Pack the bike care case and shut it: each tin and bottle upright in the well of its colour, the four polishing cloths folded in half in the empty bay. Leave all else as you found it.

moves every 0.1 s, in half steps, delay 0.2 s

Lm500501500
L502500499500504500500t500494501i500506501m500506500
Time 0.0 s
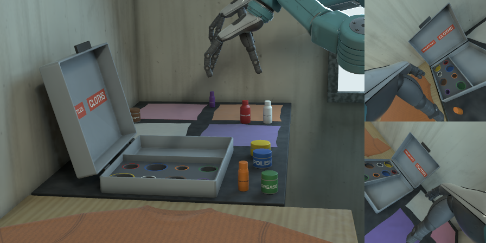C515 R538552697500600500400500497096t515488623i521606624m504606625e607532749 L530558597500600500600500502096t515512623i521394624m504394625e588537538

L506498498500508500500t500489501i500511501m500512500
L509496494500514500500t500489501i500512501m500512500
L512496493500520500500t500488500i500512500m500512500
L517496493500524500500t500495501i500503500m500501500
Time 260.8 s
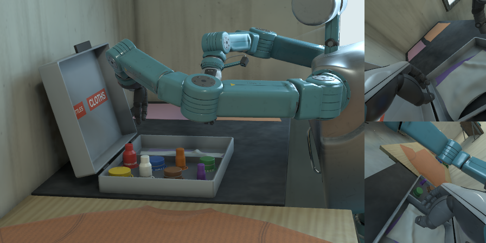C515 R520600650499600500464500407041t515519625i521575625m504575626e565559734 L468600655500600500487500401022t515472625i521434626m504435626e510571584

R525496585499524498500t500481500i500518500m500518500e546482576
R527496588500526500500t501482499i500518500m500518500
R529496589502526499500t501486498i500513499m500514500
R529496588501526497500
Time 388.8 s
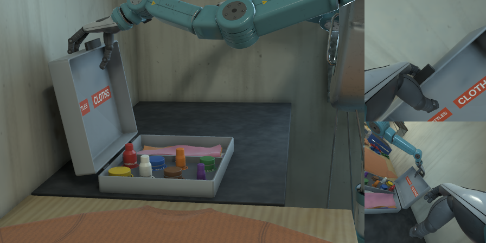C515 R531550727462590477423456453080t515500625i521594626m504595625e632541761 L438555644468594507593533481073t515495625i521406625m504408625e533531593

L517492495i500504501
L516494496499500498500m500501500
L512496497i500504500
L510498498
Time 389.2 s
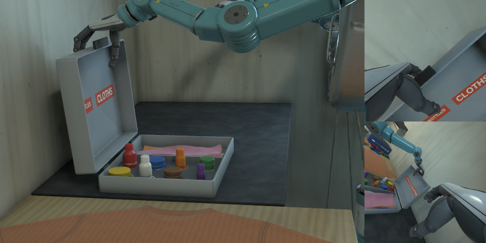C515 R531550727462590477423456453080t515500625i521594626m504595625e632541761 L442554643469595506593531481073t515497625i521409626m504409625e534532590

hold
Li500501500
hold
L500498500i499500500
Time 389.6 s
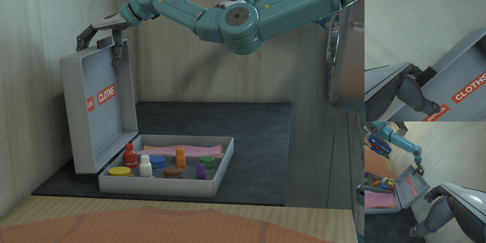C515 R531550727462590477423456453080t515500625i521594626m504595625e632541761 L443554643470595506593531481072t515497625i521411625m504409625e534533589

Lt500501500i500501500
L506498500t500499500i500499500
L514496499499502498500t500498500i500501500m500501500
L522494496t500497500i500503500
L526492494501500497500t500492500i500507500m500503500
L529492493t500488500i500509500m500504500
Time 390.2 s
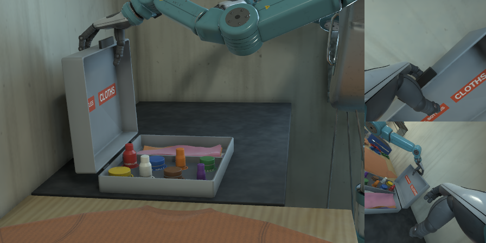C515 R530550727462590477423456453080t515500625i521594626m504595625e632541761 L446553643471595506593530480070t515496625i521411625m504410625e535534587

L536492492t500491500i500506500
L539494491t500504500i500496500m500501500
L542496492t500507500
L544496491i500494500
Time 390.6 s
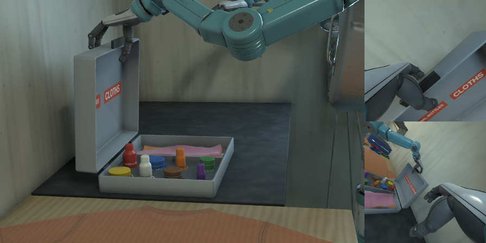C515 R531550727462590477423456453080t515500625i521594626m504595625e632541761 L453551641471596506594529481057t516487625i521417625m505413625e536536582

L544496491501500502500t500501500i500499500m500501500
L543500489i500501500e511508468
L543502489i500502500
L544502491499500503500
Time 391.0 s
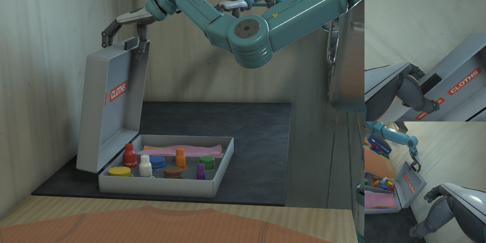C515 R531550727462590477423456453080t515500625i521594626m504595625e632541761 L463551639470595506593531481065t515492625i521412625m505413625e539539575

L546504490
L546506490501500504500
L546508490501500504500
L546510490501500504500
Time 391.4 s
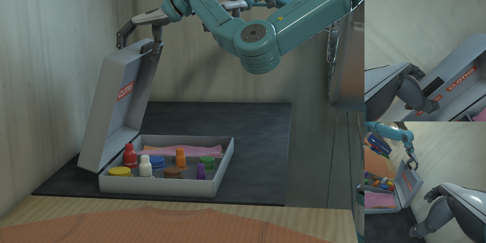C515 R531550727462590477423456453080t515500625i521594626m504595625e632541761 L472551637468594507592533481064t515492625i521414625m505414625e542542569

L544510491501500504500
L544512491500502504500
L543514489500500504500
L544516491502500506500
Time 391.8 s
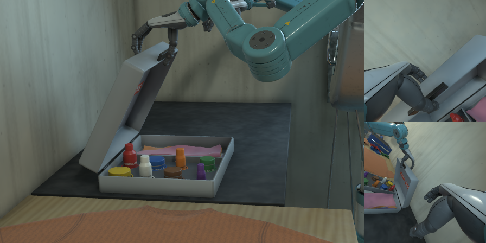C515 R531550727462590477423456453080t515500625i521594626m504595625e632541761 L482554635464593508591536481064t515492625i521414625m505414625e546545563

L544520491502500506500t500501500
L542522492500500506500e521508472
L542522492500500506500m500499500
L541524490500500506500t500500499
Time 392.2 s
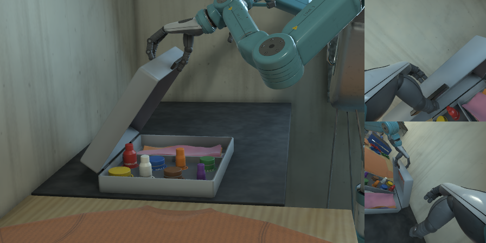C515 R531550727462590477423456453080t515500625i521594626m504595625e632541761 L491558633460591508589541481064t515493625i521414625m505414625e552548557

L539526491503500507500t500501499i500499500
L538528491501500508500
L538530493501500508500t499501500m500499500
L536532492501500508500i500499500
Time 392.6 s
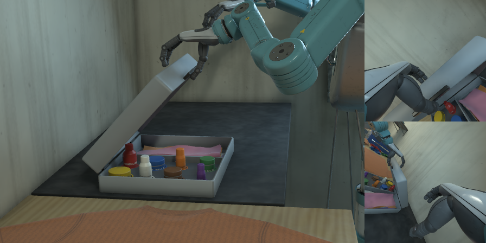C515 R531550726462590477423456453080t515500625i521594626m504595625e632541761 L500563631455589510587546482066t515494624i521413625m505413625e558550552

L534534493501500508500i500499500m500499500
L534536493501500508500i500499500
L532538494502500510500t500500501i500498500m500498500
L531538492502500510500i500499500
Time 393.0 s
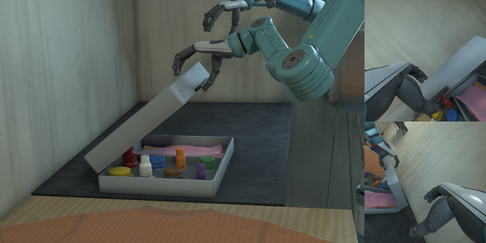C515 R531550727462590477423456453080t515500625i521594626m504595625e632541761 L507570630449585511584552482069t515496624i521412625m504412625e565554548

L529538493503500507500t501500500i500498500e526508485
L526538494501500508500i500499500e523508488
L522536496501500508500t501500500i500498500m500499500e525510492
L518534497503500507500i500499500e524510495
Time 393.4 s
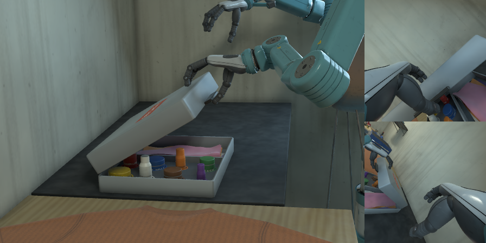C515 R531550726463590477423456453080t515500625i521594626m504595625e632542761 L513578628443581512580558483071t515497624i521410625m504411625e571556545

L516530498502500506500i500499500m500498500
L512524497500500504500t500499500
L508516499500500504500
L504510500
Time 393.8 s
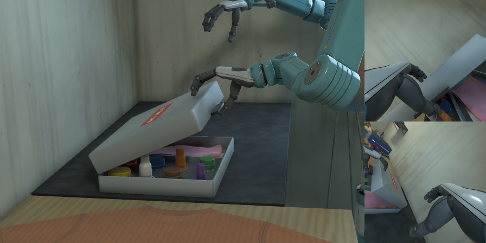C515 R531550726462590477423456453080t515500625i521594626m504595625e632542761 L517584628439578513577562484074t515498624i521409625m504409625e575558545

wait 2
Lt501498500
hold
Lt501497500
L500502500i500499500
L503510501501500502500
L506520500501498504500t501499501i500499500m500499500
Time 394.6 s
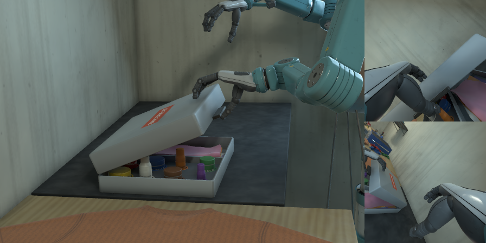C515 R531550726462590477423456453080t515500625i521594626m504595625e632541761 L517586628438578513576563484074t515498624i521409625m504409625e576558545

L508526499502498506500
L510530498503500507500t501500501i500499500m500499500
L510534498501500508500
L510534498500500506500t501500500i500498500m500498500
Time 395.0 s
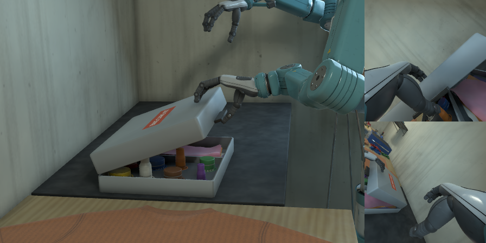C515 R531550727462590477423456453080t515500625i521594626m504595625e632542761 L519590628436575513574566485076t515499625i521408625m504408625e579560545

L510534498500500506500t500499500
L508534499503500507500t500501500i500498500m500498500
L508536499503500507500t500499500
L506534498500500506500t500500501i500498500m500498500e506508509
